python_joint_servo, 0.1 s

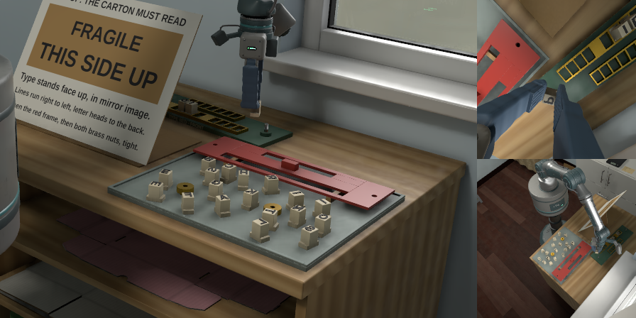R joints -5 62 74 0 43 48, 698 58 84, 0 0 -100, 68 73 0, 19. Torso joints 349. Base. Camera -241 -1151 576, 56 74 -37, 81 -58 6
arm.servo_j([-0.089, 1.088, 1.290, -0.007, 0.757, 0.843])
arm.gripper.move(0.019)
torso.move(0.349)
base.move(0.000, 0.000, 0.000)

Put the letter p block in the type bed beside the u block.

arm.servo_j([-0.191, 1.087, 1.295, 0.001, 0.748, 1.142])
arm.gripper.move(0.014)
